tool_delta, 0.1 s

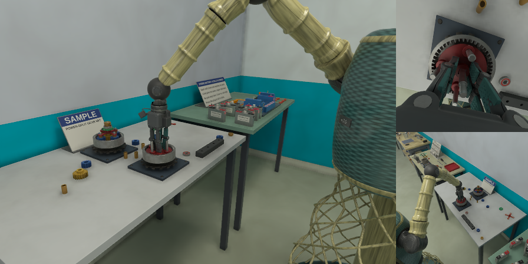R -145 392 944, -2 100 1, 52 0 85, 25. Base. Camera 483, 1 33 94, 100 -3 0

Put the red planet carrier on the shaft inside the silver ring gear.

R499500501500500500475 B500500500
